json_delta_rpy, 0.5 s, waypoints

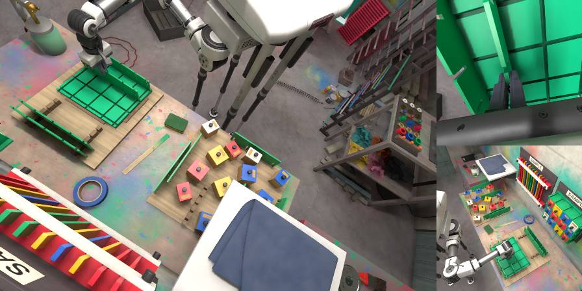R 646 -212 982, 0 -1 -100, 92 38 -1, 5. Base. Camera 748 467 1753, -38 -16 -91, -78 59 22

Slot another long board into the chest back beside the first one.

{"arm": {"position": {"x": 0.0, "y": 1.4, "z": -15.5}, "rotation": {"roll": -0.2, "pitch": -0.1, "yaw": -0.1}, "grip": 0.00}, "base": {"forward": -0.2, "left": -0.1, "turn_left": 0.0}}
